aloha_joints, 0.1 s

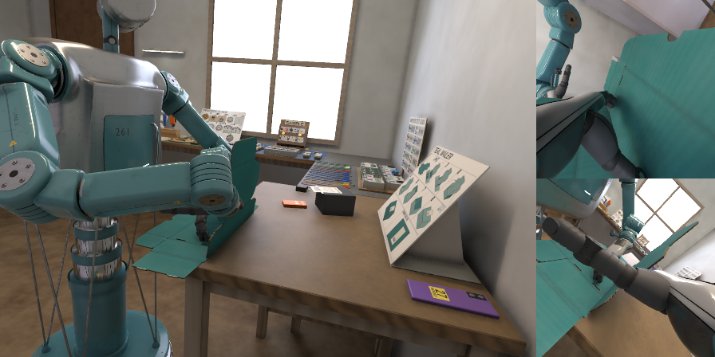R joints 51 31 -34 77 94 -86 -73, 503 -158 861, -2 23 -97, -12 96 23, 96, tips 122 1 32, 25 145 96, 5 153 102. L joints 45 30 -70 115 31 -54 -22, 421 2 798, 46 0 -89, -1 100 -1, 96, tips 15 37 106, 20 -132 105, 5 -130 109. Torso joints 276. Base. Camera 743 -734 1152, -25 94 -23, 96 28 8
[0.781, 0.523, -1.217, 2.011, 0.545, -0.951, -0.388, 1.00, 0.015, 0.037, 0.106, 0.020, -0.132, 0.105, 0.005, -0.130, 0.109, 0.884, 0.545, -0.591, 1.351, 1.632, -1.508, -1.271, 1.00, 0.122, 0.001, 0.032, 0.025, 0.145, 0.096, 0.005, 0.153, 0.102, 0.276, 0.000, 0.000, 0.000]

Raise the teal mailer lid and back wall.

[0.683, 0.528, -1.232, 2.054, 0.254, -0.910, -0.360, 1.00, 0.017, 0.035, 0.107, 0.021, -0.128, 0.109, 0.004, -0.131, 0.108, 0.788, 0.610, -0.565, 1.524, 1.656, -1.497, -1.218, 1.00, 0.122, 0.001, 0.032, 0.030, 0.149, 0.090, 0.004, 0.153, 0.102, 0.276, 0.000, 0.000, 0.000]
